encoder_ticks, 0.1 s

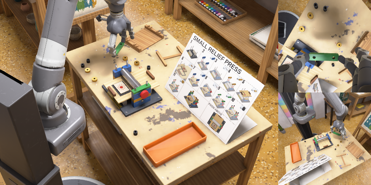R joints -10 27 0 102 -16 59 -19, 598 97 157, 1 0 -100, 97 23 1, 85, tips 0 -57 176, 30 97 176, 0 51 178, -30 95 176. Torso joints 779. Base. Camera -530 -834 1305, 57 41 -71, 58 -81 0
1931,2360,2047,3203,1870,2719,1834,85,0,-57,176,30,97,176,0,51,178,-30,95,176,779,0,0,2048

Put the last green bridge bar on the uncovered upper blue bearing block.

1922,2299,1996,3264,1893,2729,1991,70,0,-47,176,30,97,176,0,36,177,-30,95,175,779,0,0,2048
